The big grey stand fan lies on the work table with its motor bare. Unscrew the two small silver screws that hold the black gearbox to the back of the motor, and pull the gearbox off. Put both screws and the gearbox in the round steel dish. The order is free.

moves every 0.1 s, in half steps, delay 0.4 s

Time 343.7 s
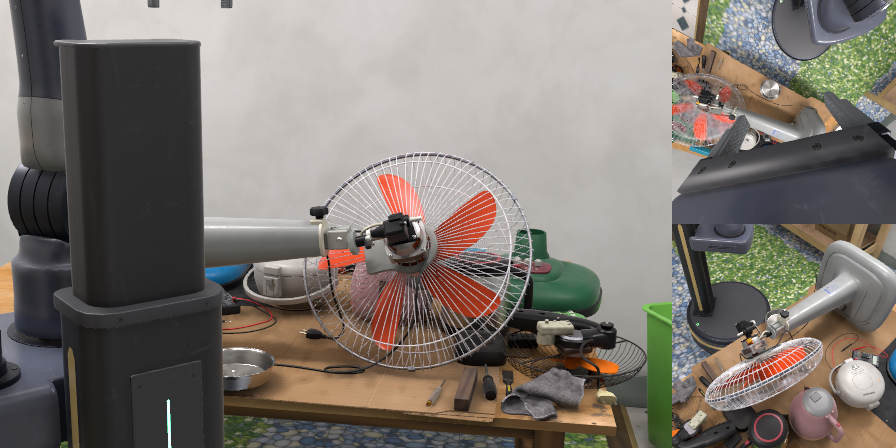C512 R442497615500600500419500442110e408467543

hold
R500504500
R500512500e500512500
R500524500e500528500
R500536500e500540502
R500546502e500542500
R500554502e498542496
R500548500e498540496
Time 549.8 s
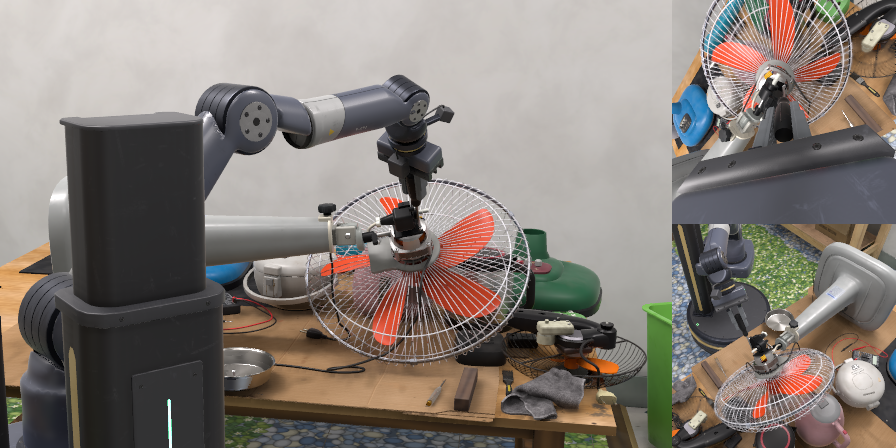C512 R533580685514579560580527446021e461537594

R500506504482406427500
R500506504482404425500
R500506506482404425500
R500506506482404425500
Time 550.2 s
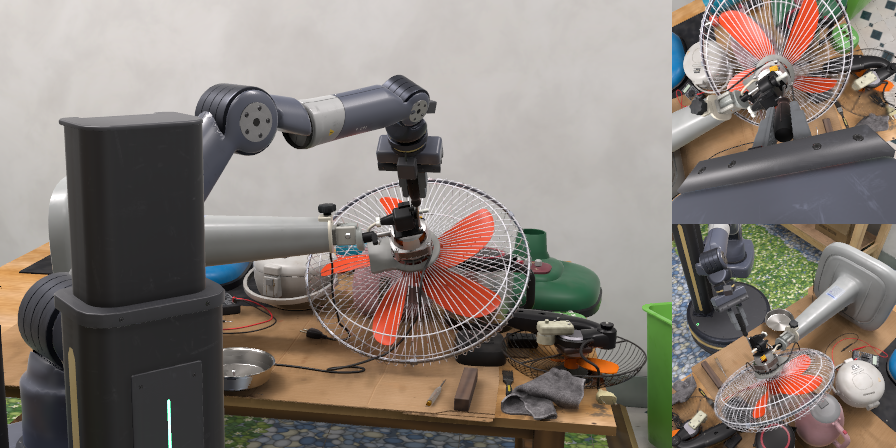C512 R533580684515579560599486494021e461537594

R498506506482406427500
R498506506482406427500
R498506506482404425500
R498506506482406429500
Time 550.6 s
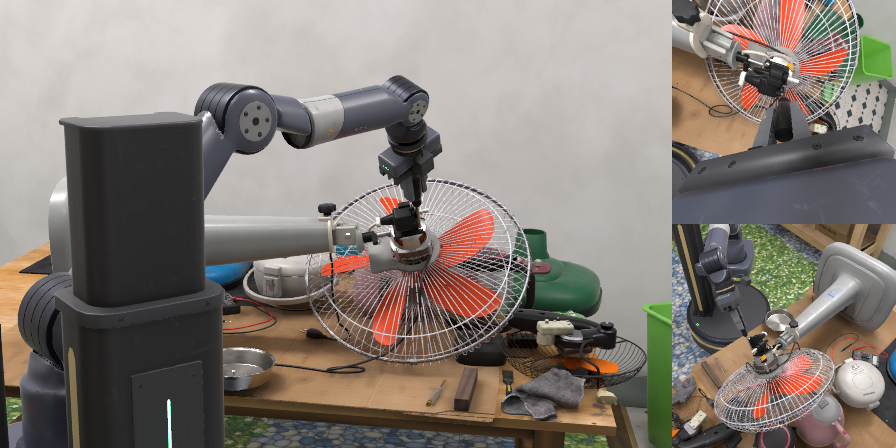C512 R533580684516578560557443559021e461536594

R498506506480404427500
R498506506480404425500
R498506506482406427500
R498506504482406427500
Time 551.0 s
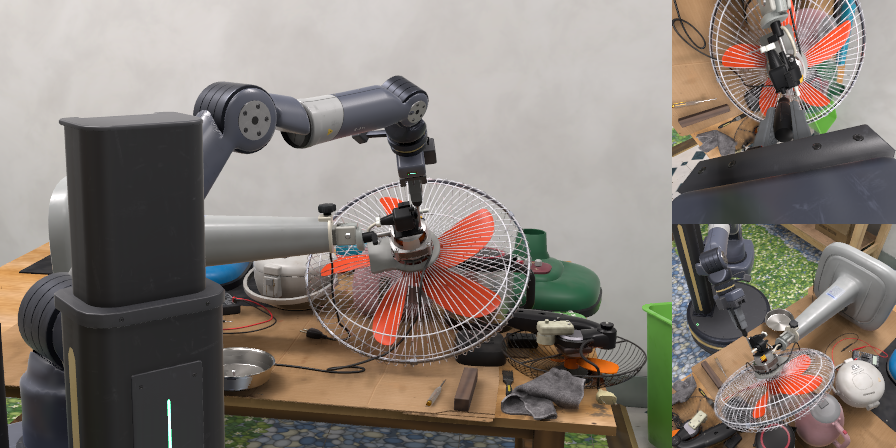C512 R533580685516577561474444578021e461536593

R498508504480404427500
R496508504480406427500
R496508504480406425500
R498508504480406427500
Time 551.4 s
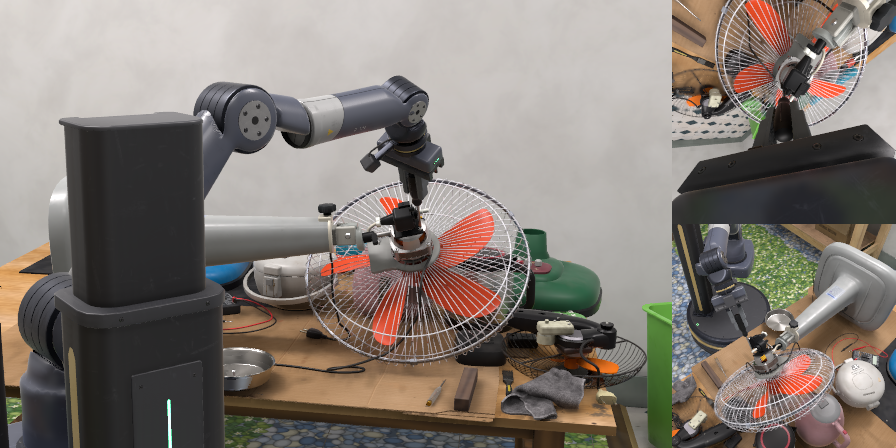C512 R533580685516577562409487540021e461536593

R498508504480406427500
R498508504482406427500
R498508504480404425500
R498508504480404425500
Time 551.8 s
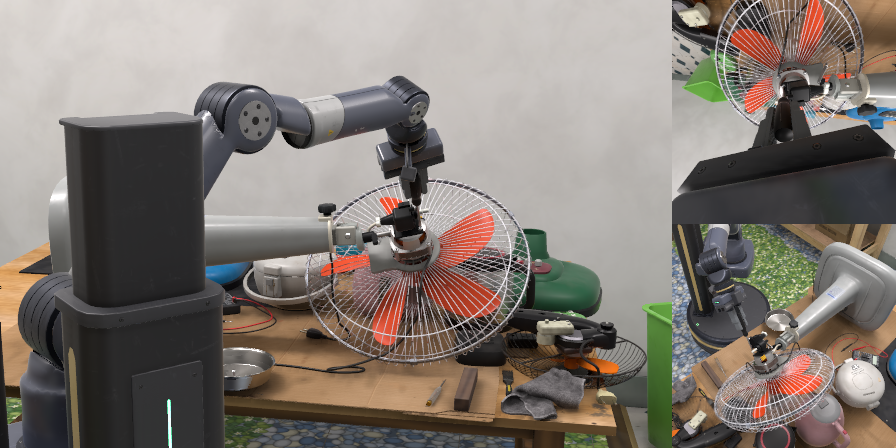C512 R533580685515577562413540471021e461536593

R498508504482406425500
R498508504484414431500
R500508504489444456500
R500506504497480484500
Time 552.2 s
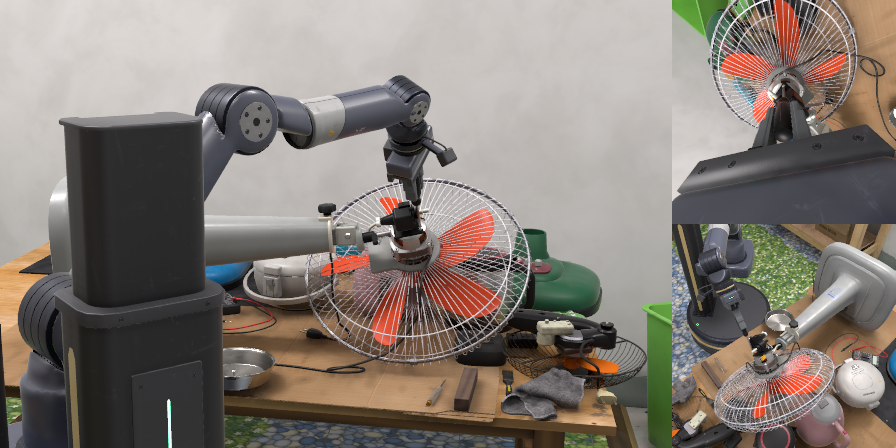C512 R533580685514578561483563424021e461537594

hold
hold
R500502502
R500498500500506504500
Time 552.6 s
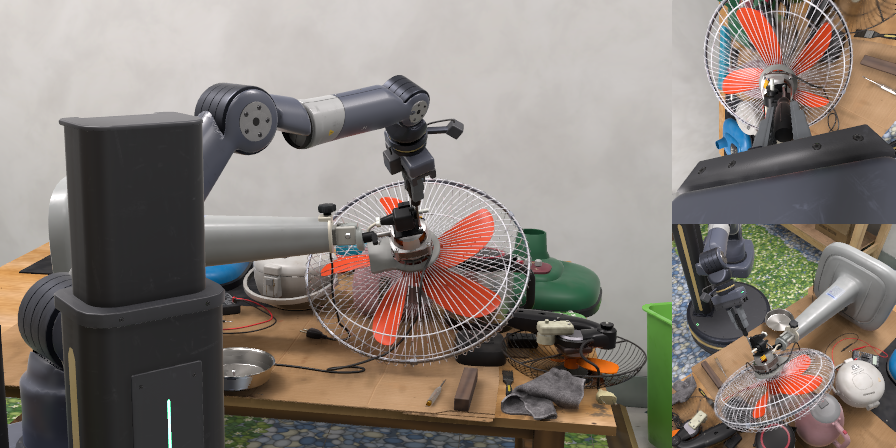C512 R533580685514578561544550426021e461536593

R500496500507538530500
R498496500514572557500
R498496500518588569500
R498496500518592571500
R498498498518594573500
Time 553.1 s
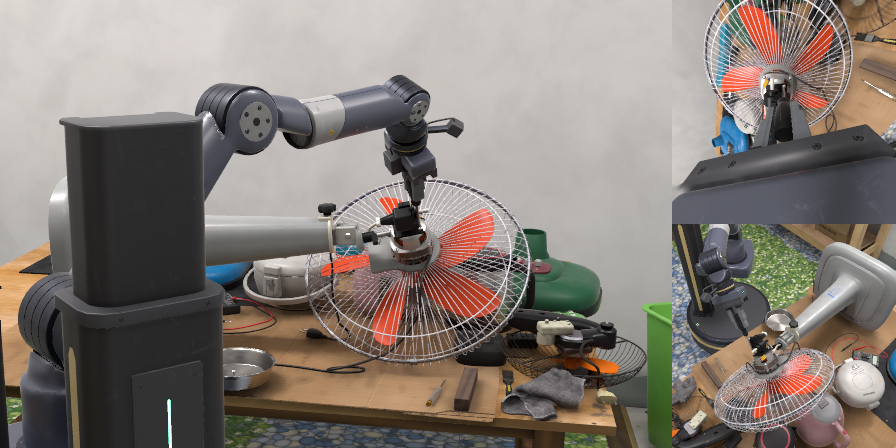C512 R533580685514578561538552424021e461537594

R498498498518594575500
R500498498518592573500
R500498498518594573500
R500498500518594573500
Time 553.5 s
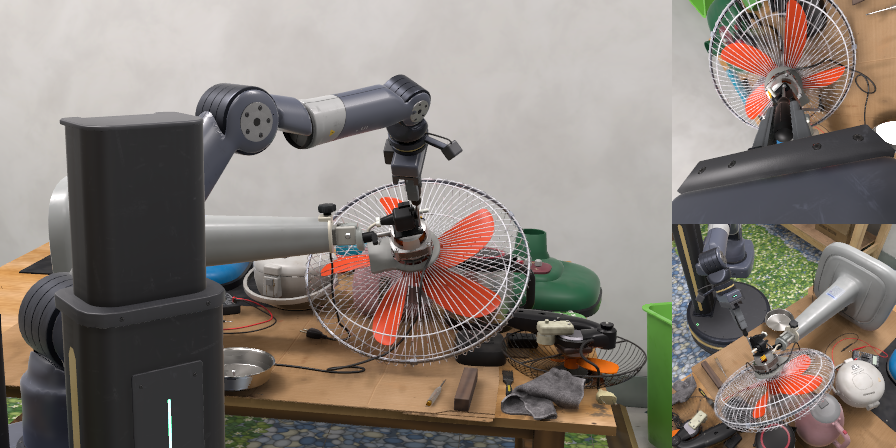C512 R533579685514578561458561433021e461536593

R498498500518594573500
R498500498520594573500
R498498498520592571500
R498498498518594575500
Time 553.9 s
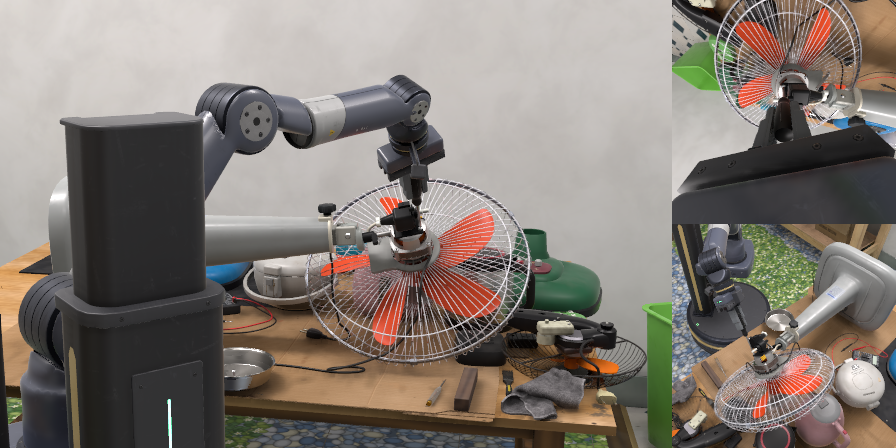C512 R533579685515577561404526491021e461536593

R498498498518594575500
R498498498518592573500
R498498498520594573500
R498500498520594573500
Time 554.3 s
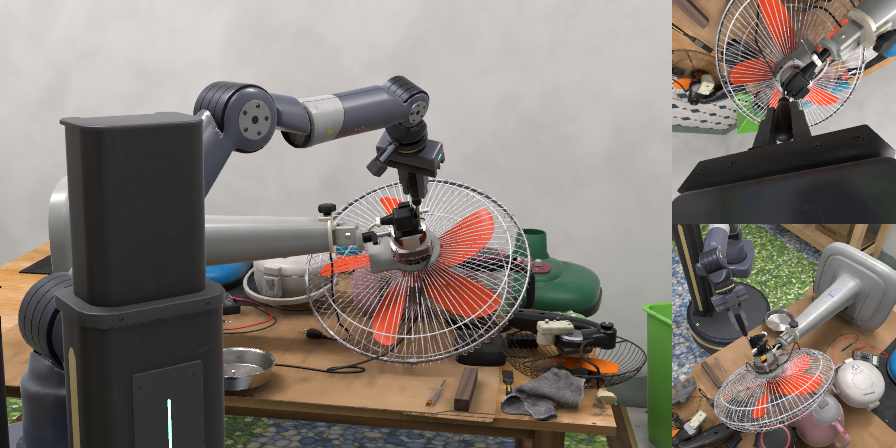C512 R533580685516577561422471556021e461536593

R498500498518594573500
R498498500518594573500
R498498500518592573500
R498498498518592573500
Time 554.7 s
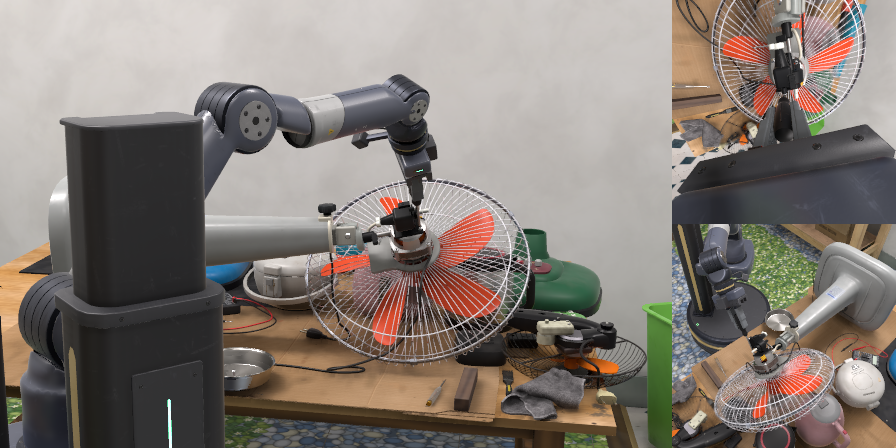C512 R533580684516578561499438579021e461536593

R498498498518594573500
R496498500518594573500
R496498500518594571500
R498496500520594573500
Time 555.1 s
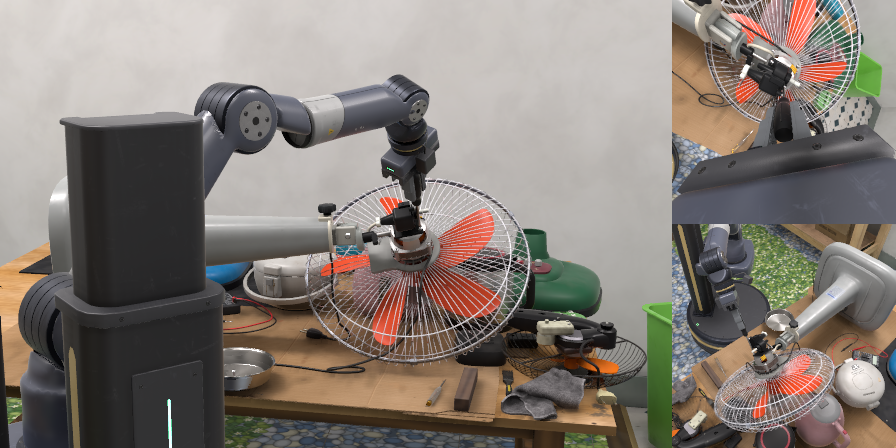C512 R533580684515578560577452543021e461536594

R498496500518586567500
R498498498511554542500
R498498500503520516500
hold
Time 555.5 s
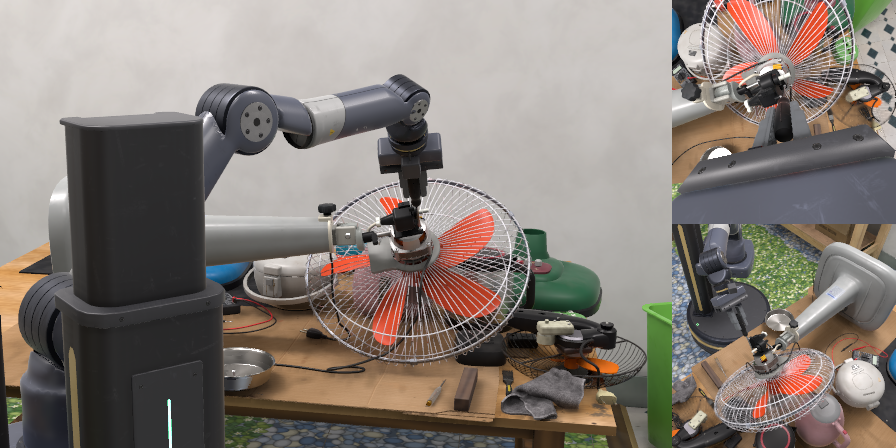C512 R533580685515579560597502474021e461536593

hold
R498504500
R498508502498494494500
R498508504493462470500
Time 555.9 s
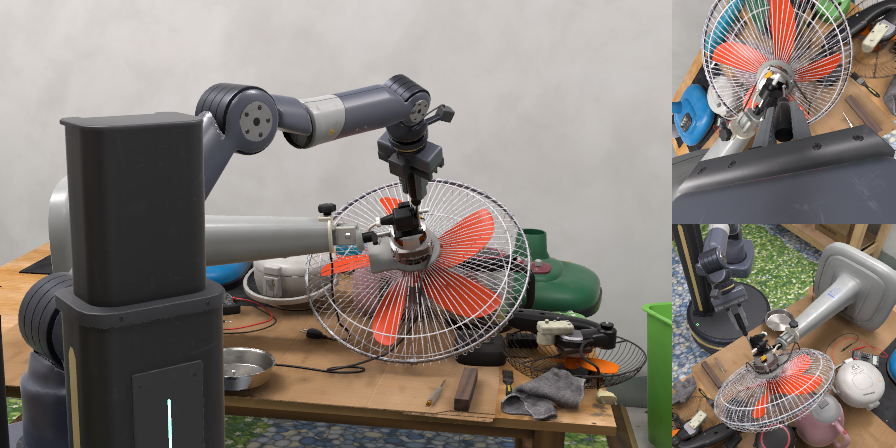C512 R533580685514578561579528446021e461537594

R498508504486426441500
R500508504482410429500
R500508504480408427500
R500508504480404425500
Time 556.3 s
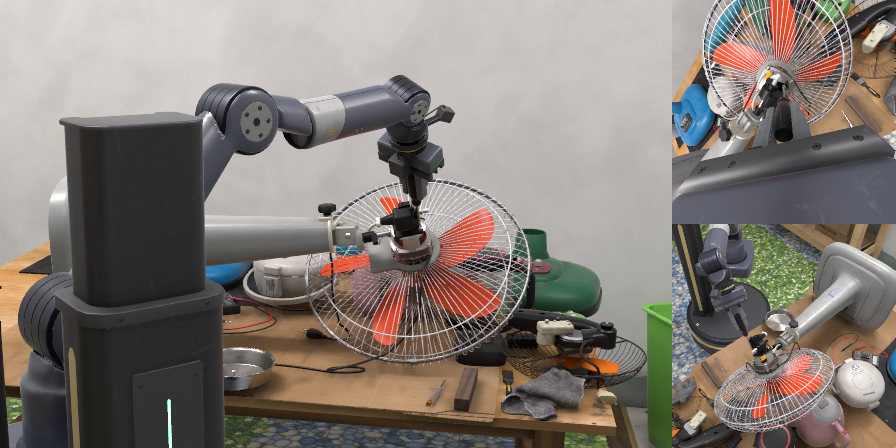C512 R533580685515578561583524450021e461536593

R500508504480404425500
R500508504482406425500
R500508504482406427500
R500506504480404425500
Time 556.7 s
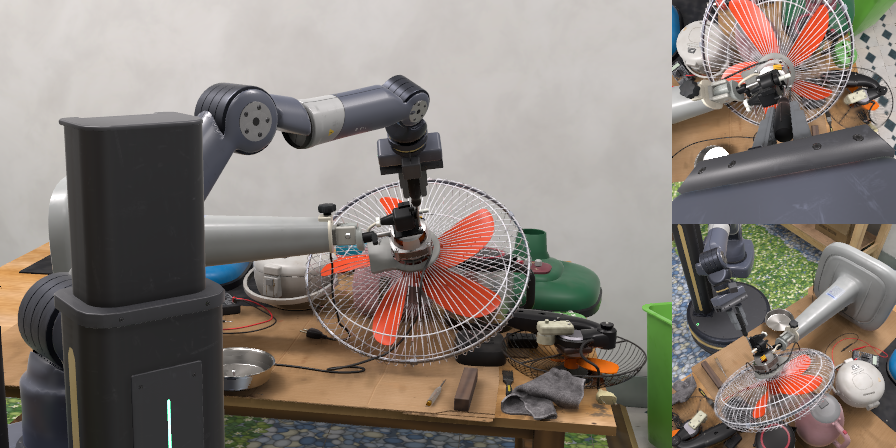C512 R533580684515578560595472512021e461536594

R500506504480406427500
R500506504480404425500
R500506504482406427500
R498506506482406425500
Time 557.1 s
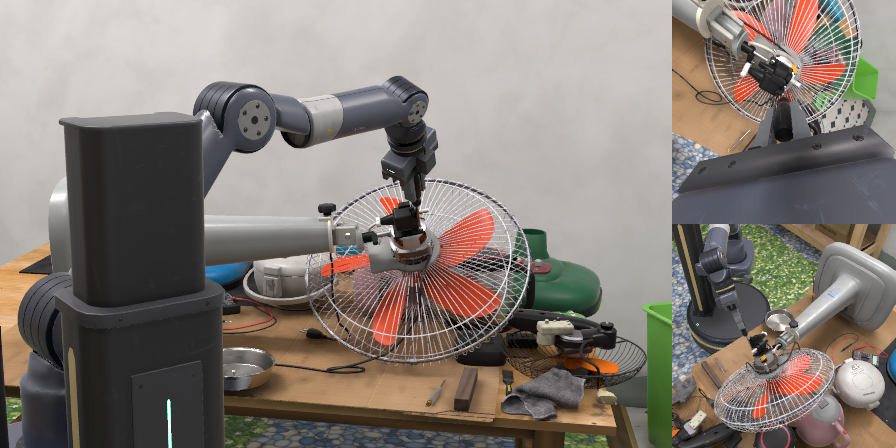C512 R533580684516578561539439569021e461536593

R498506506480404425500
R498506506480406427500
R498508504482406427500
R498508504482404425500
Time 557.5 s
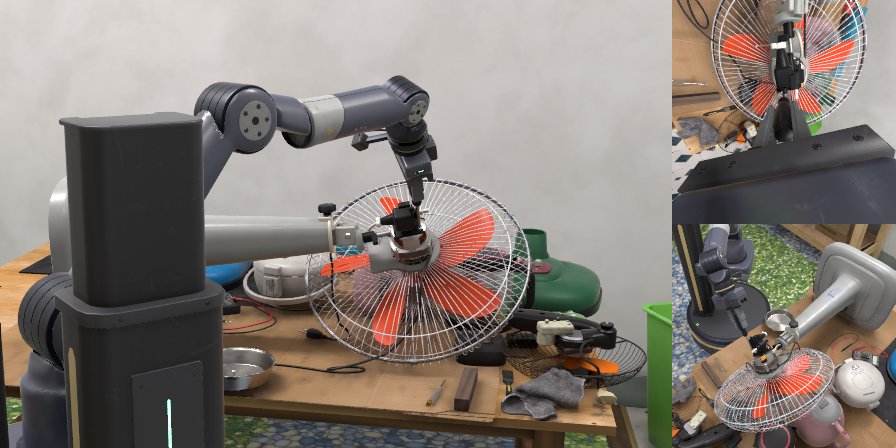C512 R533580684516577561453451573021e461536593

R498508504480406427500
R498506504480408427500
R496508504480406425500
R496508504482406427500
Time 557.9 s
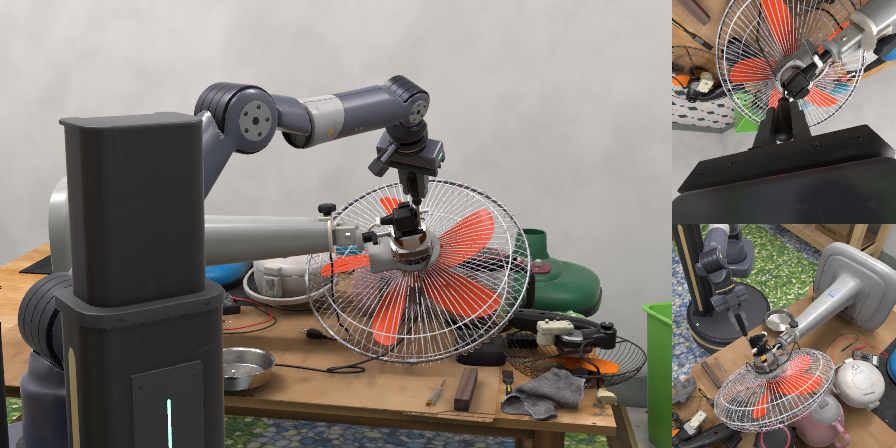C512 R533580685515577562403501523021e461536593

R498508504480406427500
R498508504480404427500
R498508504480404425500
R498508502480404425500
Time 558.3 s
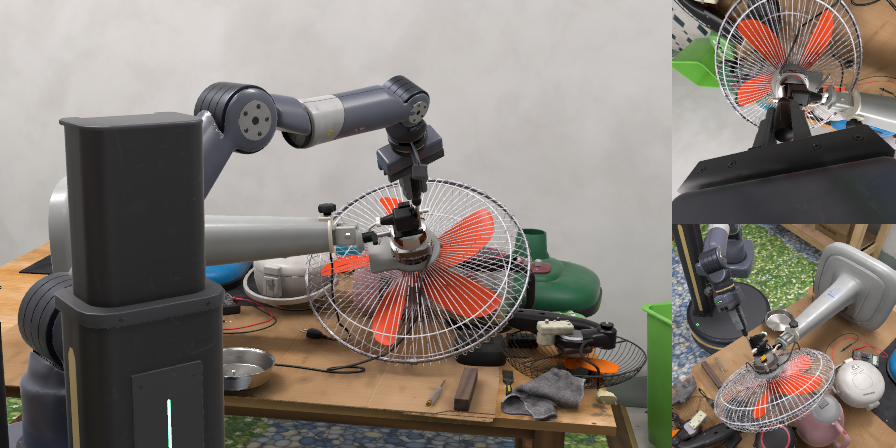C512 R533580685515577562426550456021e461536593

R498508502482412433500
R498508502489444458500
R498508504497478484500
R498508504
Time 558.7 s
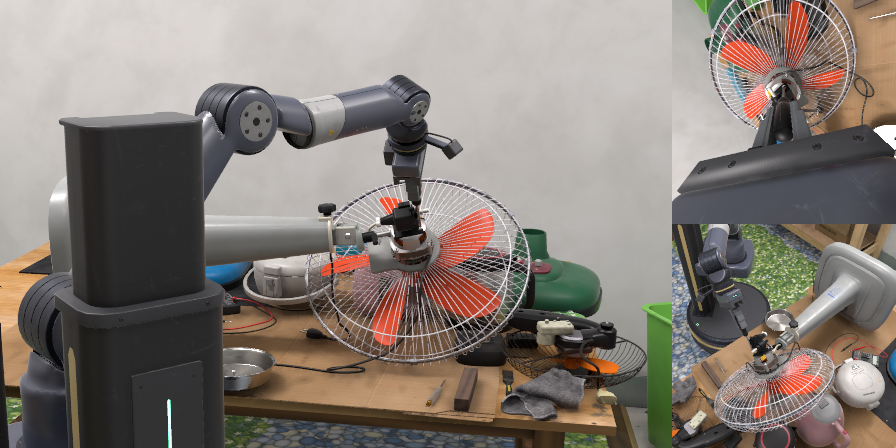C512 R533580685515578561504561421021e461536593

hold
hold
R498502502498500500500
R498498498500506506500
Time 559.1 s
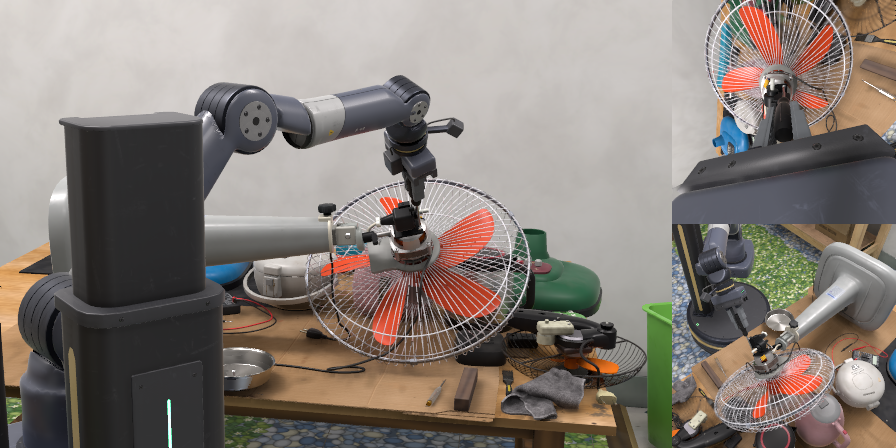C512 R533580685514578561545550426021e461536593

R498498498507538530500
R498498498514574557500
R498496500518590571500
R498496500518592573500
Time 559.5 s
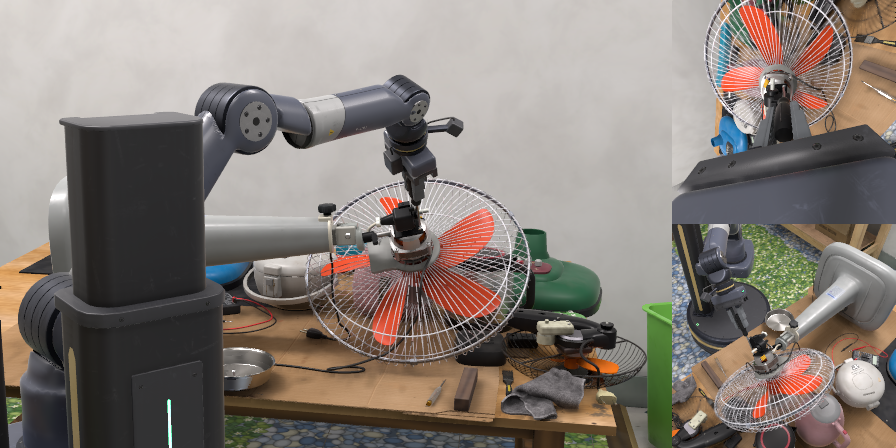C512 R533580685514578561543550425021e461536593

R500498498518594573500
R500498500518592573500
R498498500518592573500
R498498498518592571500
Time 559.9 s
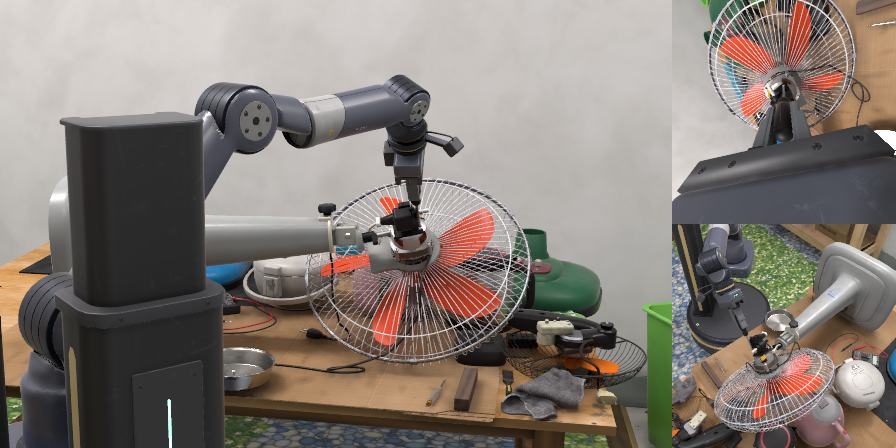C512 R533580685514578561468562429021e461536593

R498498498518592571500
R500498498518594573500
R500498500518594573500
R498498500520594573500
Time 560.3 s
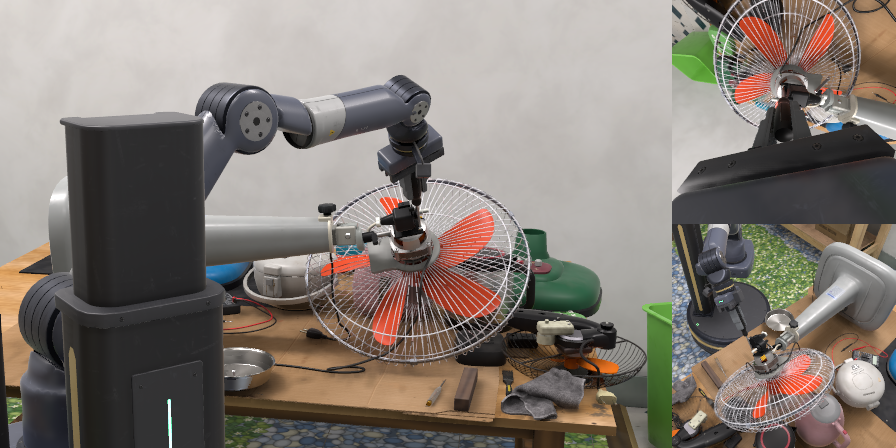C512 R533580685515577562407532482021e461536593

R498498498520594575500
R498498498518592573500
R500498498518592573500
R498498498520594573500
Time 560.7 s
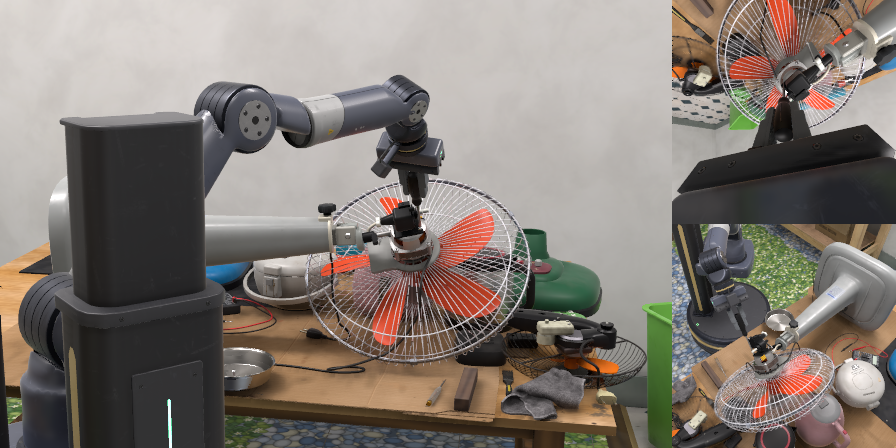C512 R533580685516577561416478550021e460536593

R498500498518592573500
R498498498518592573500
R498498498518592571500
R496498498518594573500
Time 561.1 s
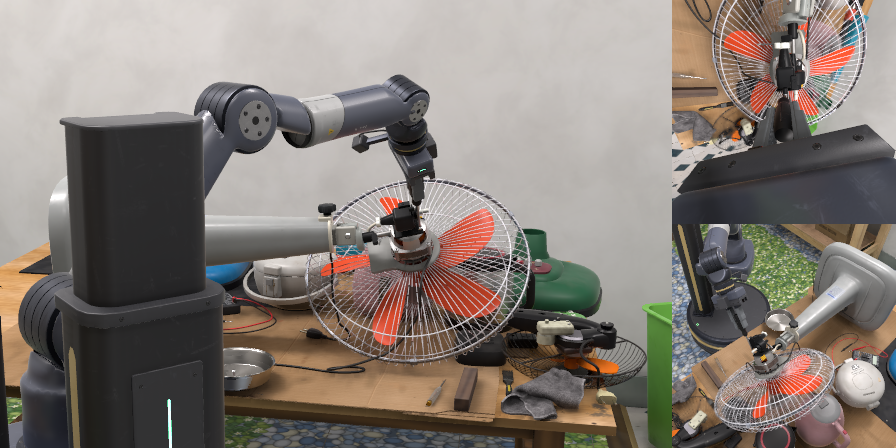C512 R533580684516578561489440579021e461536593

R496500500518594573500
R498498500518594573500
R498498500518592571500
R498498498520594573500
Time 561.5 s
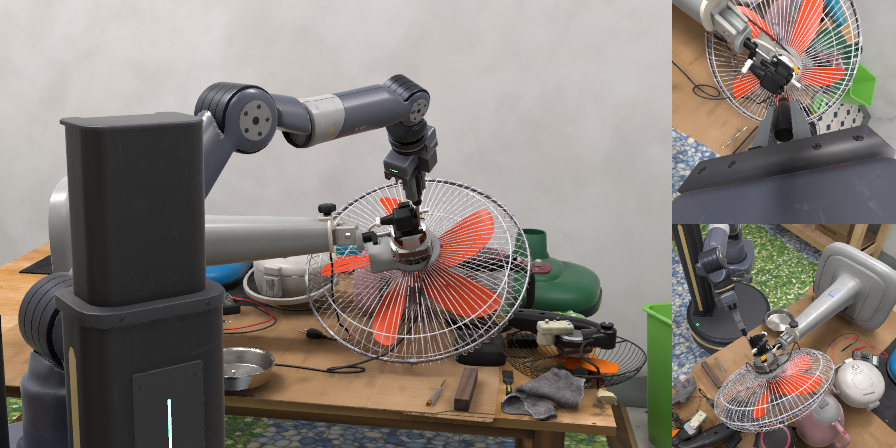C512 R533580684515578560569448550021e461536593

R498498498520596573500
R498496500516588567500
R496498500511554542500
R498498500505520516500
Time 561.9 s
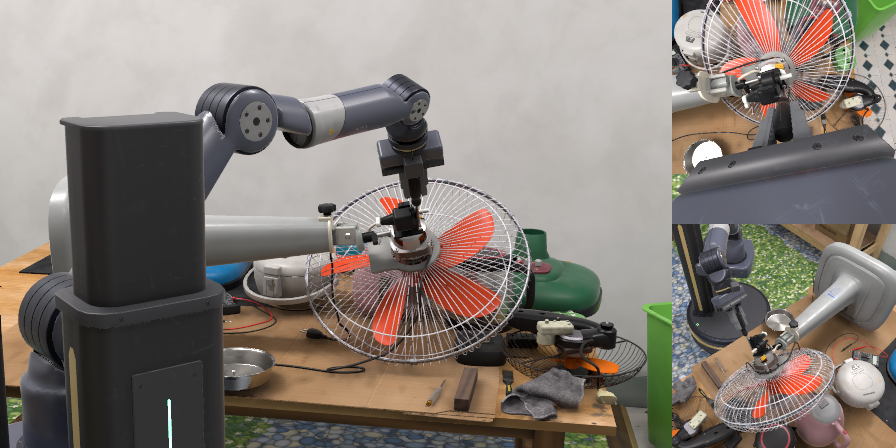C512 R533580684515578560598495483021e461536593

hold
hold
R496504502
R496508504498494496500
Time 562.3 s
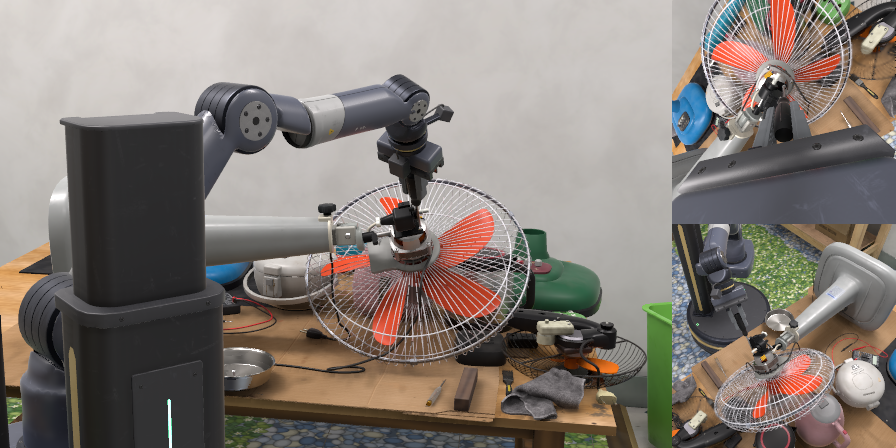C512 R533580684515578561580527446021e461536593

R496508504491462470500
R498508502484426443500
R498508502480408431500
R500508502480406427500
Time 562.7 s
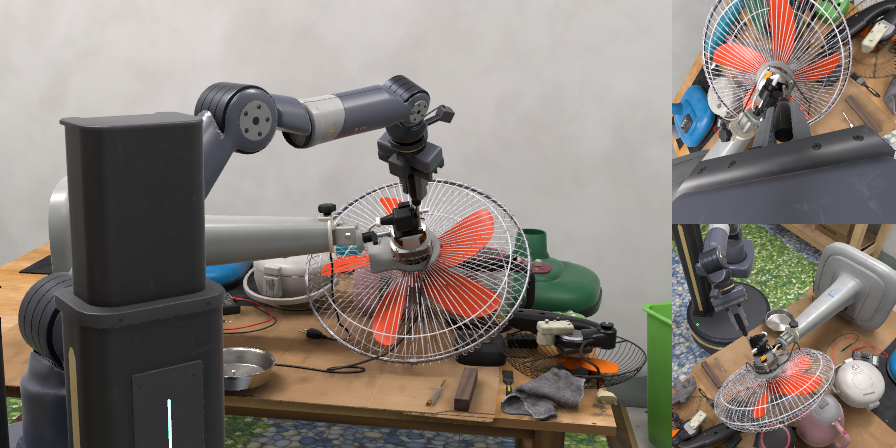C512 R533580684515578561580526447021e461536593

R498508502480406427500
R498508502480404425500
R500508504480404427500
R500508504478406427500
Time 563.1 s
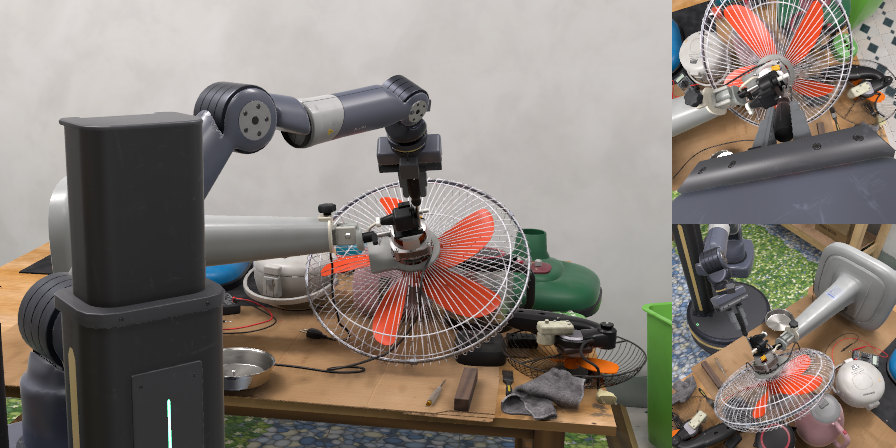C512 R533580684516578561598478503021e461536593

R498508504478406427500
R498508504480404425500
R498508504480404427500
R498508504480404425500
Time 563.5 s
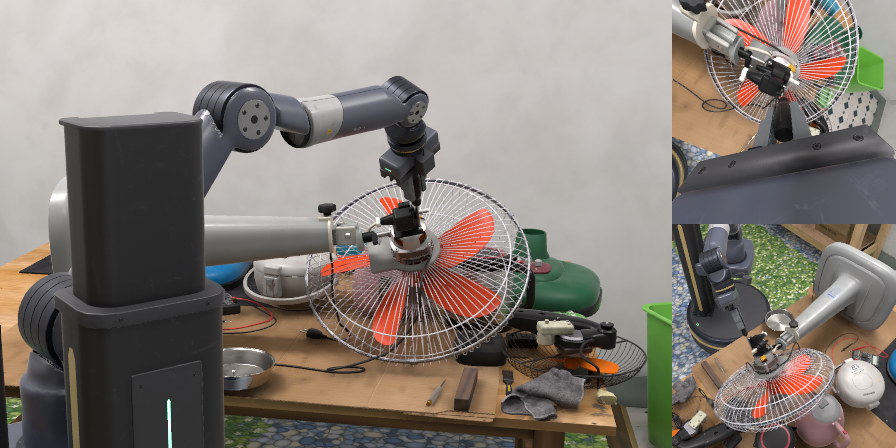C512 R533580684516578561549440563021e460536593

R498506504480406427500
R498506506478406427500
R498506504480404425500
R498508504480404425500
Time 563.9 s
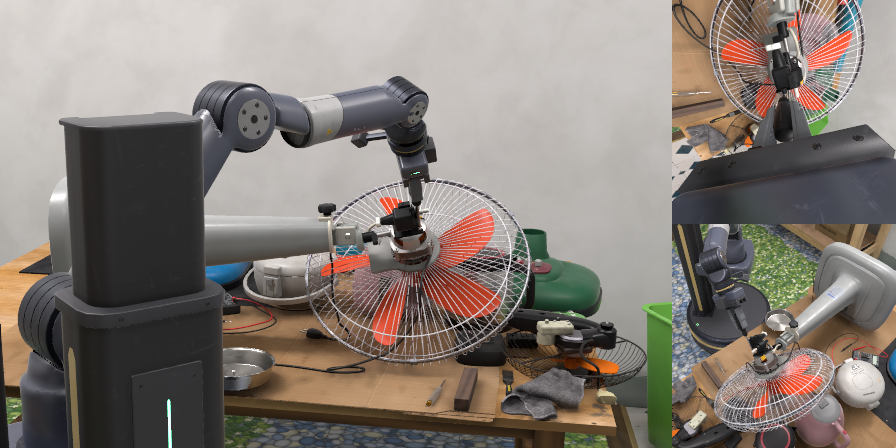C512 R533580684516577562463447576021e460535593

R498508504480404425500
R496508504480408427500
R496508504480406427500
R498508504480404425500
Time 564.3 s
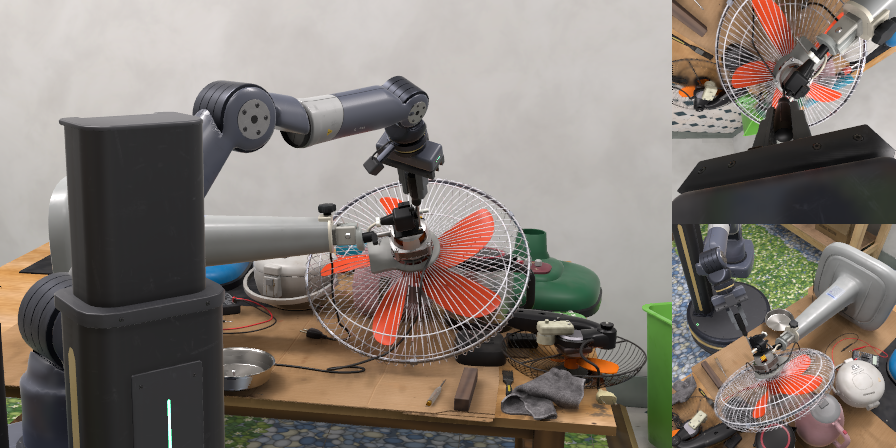C512 R533580684516577562405494531021e461536593

R498508504480406427500
R496508504480408427500
R496508504480406427500
R498508504480404425500
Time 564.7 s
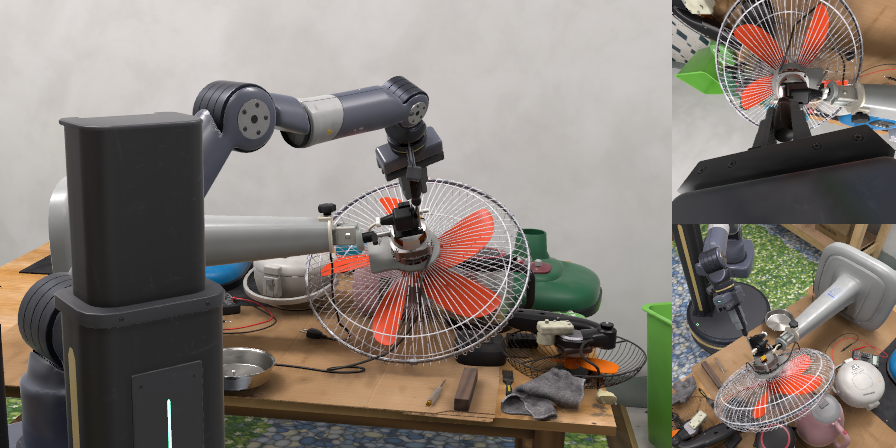C512 R533580684515577562419546463021e461536593

R498508504480404427500
R498508504482412433500
R498508504487442456500
hold
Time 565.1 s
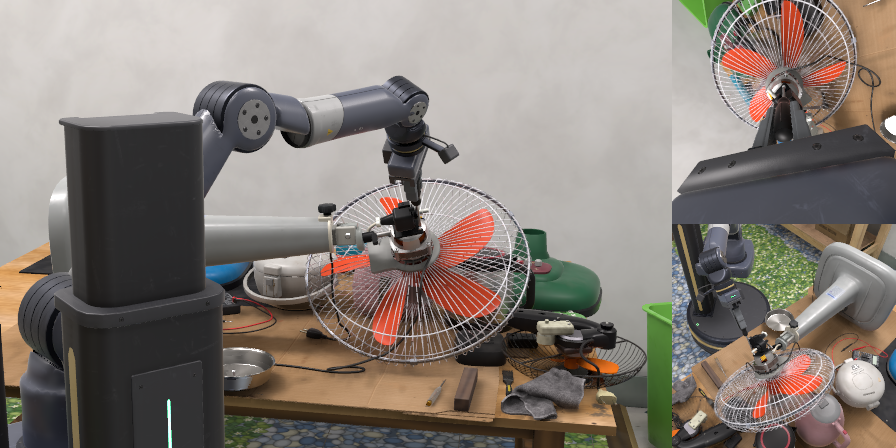C512 R533580684515577562494563423021e461536593

hold
hold
R498504500
R496500498500504506500
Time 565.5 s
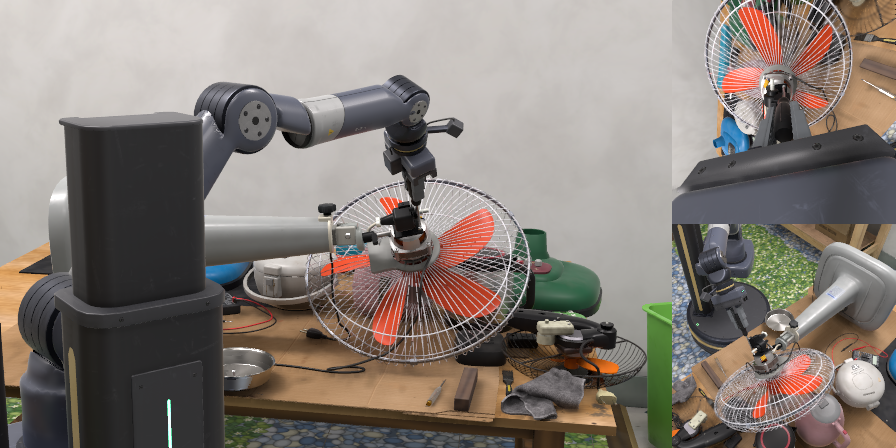C512 R533580684515578561545550426021e461536593

R496498498507538530500
R498496500514574557500
R500496500518590571500
R500496500518590573500
R500498498518592573500
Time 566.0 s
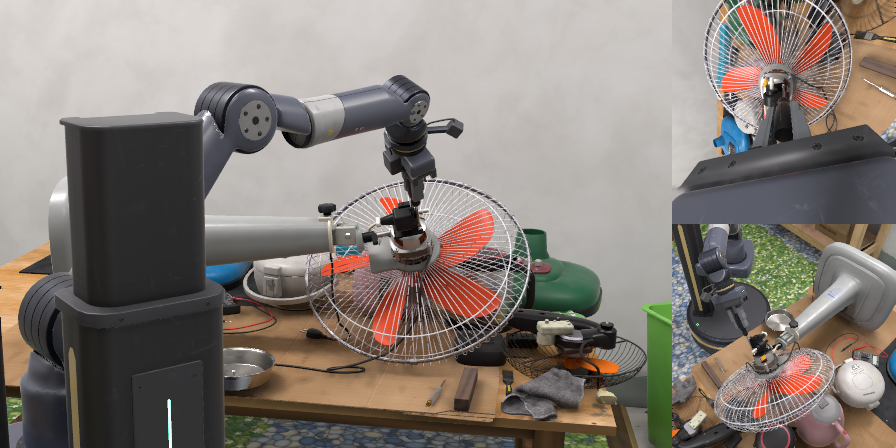C512 R532580684514578561531555422021e461536593

R498498498518594573500
R498498498518596573500
R498498500518594573500
R500498500518592573500
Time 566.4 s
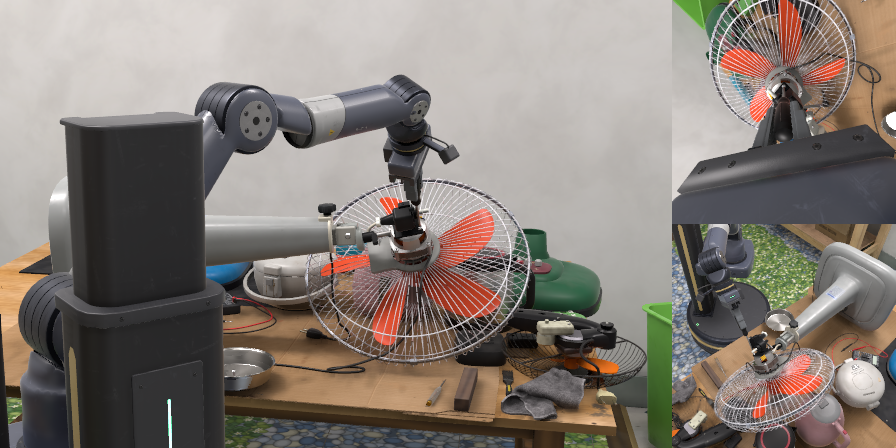C512 R533580684514578562449559437021e461536593

R500496500518592573500
R500498498520594573500
R498498498520592571500
R498498498518590571500
